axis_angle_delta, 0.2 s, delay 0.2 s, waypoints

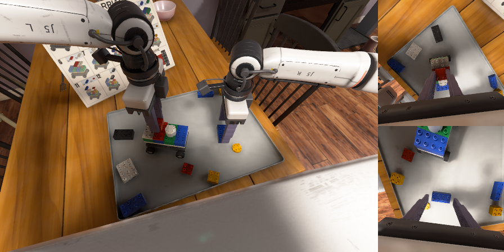R 404 -203 810, 0 0 -100, 97 -25 0, 76. L 426 5 889, 0 0 -100, 92 -40 0, 30. Base. Head -14 57. Camera 138 -17 1290, 53 -13 -84, -24 -97 0

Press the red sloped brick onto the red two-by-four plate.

right rotation: 0.17 -0.24 -0.96 0.3
left position: 0.0 0.0 -1.2; rotation: -0.05 0.00 1.00 0.5; gripper: 0.0
base: 0.0 0.0 0.0
